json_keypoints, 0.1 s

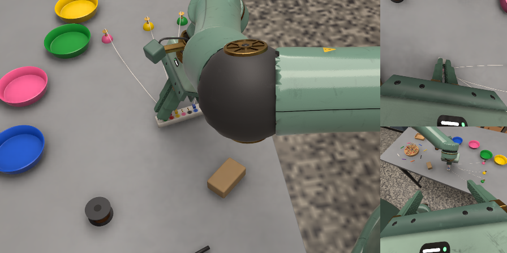R 402 -2 288, 31 69 -65, 95 -28 15, 110. L 588 278 29, 31 41 -85, 80 -60 1, 7. Camera 224 652 623, 40 -48 -78, -82 -57 -7
{"right": {"points": [364.0, -84.9, 366.8, 340.0, 16.4, 278.6, 463.0, -20.6, 298.3]}, "left": {"points": [550.8, 228.5, 132.1, 599.3, 270.1, 29.6, 577.7, 286.2, 29.4]}}

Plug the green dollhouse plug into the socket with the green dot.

{"right": {"points": [364.5, -84.9, 366.7, 340.5, 16.5, 278.5, 463.6, -20.5, 298.3]}, "left": {"points": [551.6, 229.6, 132.1, 604.5, 266.7, 29.0, 572.4, 290.6, 28.9]}}
